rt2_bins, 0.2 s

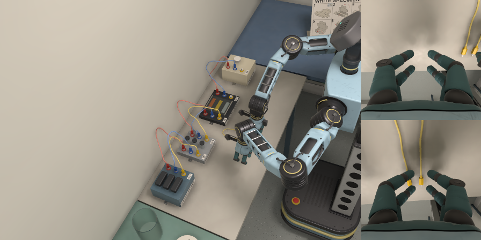R 382 163 55, 4 -1 -100, -9 -100 1, 24, tips 19 -20 131, 19 20 131, -19 20 131, -19 -19 131. L 373 342 95, 4 0 -100, -5 -100 0, 25, tips 18 21 131, 19 -21 131, -19 -21 131, -19 21 131. Base. Camera 1 1263 1615, 38 -51 -77, -88 -45 -13

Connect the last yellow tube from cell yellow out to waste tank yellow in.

0 127 128 115 129 128 130 231 128 130 127 128 125 127 128 125 127 128 131 127 128 128 128 128 128 128 198 128 128 128 128 128 128 128 128 128 128 128 128 128 128 128
